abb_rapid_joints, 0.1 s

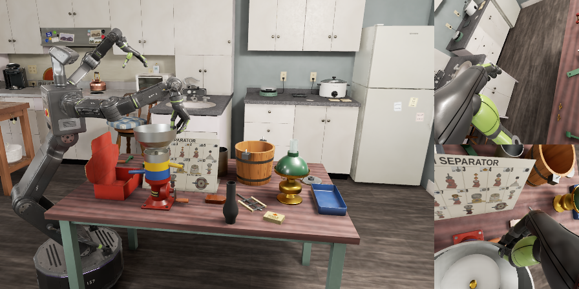R joints 101 75 -76 58 82 -104 -21, 393 -614 356, -47 -3 -88, 88 6 -47, 0, tips 14 39 124, 22 51 126, 4 51 126, -12 46 121, -28 49 109. L joints 129 22 -77 76 88 -104 55, 483 79 610, 0 0 -100, -100 0 0, 96, tips 15 29 113, 21 -122 114, 4 -122 115, -13 -123 111, -29 -119 91. Torso joints 431. Base. Camera -276 -1942 748, 54 79 -30, 82 -57 1
T_ROB_R: MoveAbsJ [101.0,75.0,-76.3,58.3,82.4,-103.5,-21.1], vmax, fine, tool0;
T_ROB_R: g_MoveTo 0.0;
T_ROB_R: Set_thumb [14.2,39.1,124.3];
T_ROB_R: Set_index [21.6,51.1,125.9];
T_ROB_R: Set_middle [3.6,50.9,126.2];
T_ROB_R: Set_ring [-12.4,45.8,120.7];
T_ROB_R: Set_little [-27.8,48.7,109.4];
T_ROB_L: MoveAbsJ [128.6,21.7,-76.6,76.5,88.0,-103.8,54.8], vmax, fine, tool0;
T_ROB_L: g_MoveTo 96.0;
T_ROB_L: Set_thumb [15.1,28.6,113.3];
T_ROB_L: Set_index [20.7,-121.6,114.1];
T_ROB_L: Set_middle [4.3,-122.1,114.9];
T_ROB_L: Set_ring [-12.5,-122.8,111.3];
T_ROB_L: Set_little [-28.8,-118.7,90.6];
Set_torso [430.9];
Set_base [0.0,0.0,0.0];

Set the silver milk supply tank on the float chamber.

T_ROB_R: MoveAbsJ [100.9,74.6,-76.2,57.4,82.7,-103.9,-21.5], vmax, fine, tool0;
T_ROB_R: Set_thumb [17.3,58.2,117.2];
T_ROB_R: Set_index [19.2,37.3,120.0];
T_ROB_R: Set_middle [4.2,45.9,124.0];
T_ROB_R: Set_ring [-12.3,45.3,120.4];
T_ROB_R: Set_little [-27.1,49.2,109.2];
T_ROB_L: Set_thumb [15.5,28.8,113.1];
T_ROB_L: Set_middle [4.3,-122.0,114.9];
T_ROB_L: Set_ring [-12.9,-122.6,111.9];
T_ROB_L: Set_little [-28.5,-118.7,91.4];
